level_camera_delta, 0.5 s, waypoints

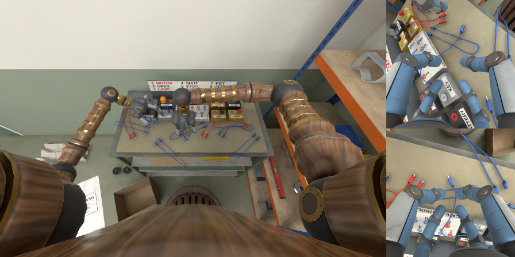R -45 730 410, 0 100 0, -85 0 53, 34, tips 0 -27 179, 26 0 179, 0 27 179, -27 0 179. L -225 728 502, 71 71 0, 0 0 -100, 58, tips 0 39 179, 39 0 179, 0 -39 179, -39 0 179. Base. Head 0 60. Camera 918, 0 87 50, 100 0 0

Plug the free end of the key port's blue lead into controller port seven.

R497567512500463501501t500500500i500500500m500500500r500500500 L531445505500500500501t500500500i501500500m500499500r500500500 B500499499 E501500
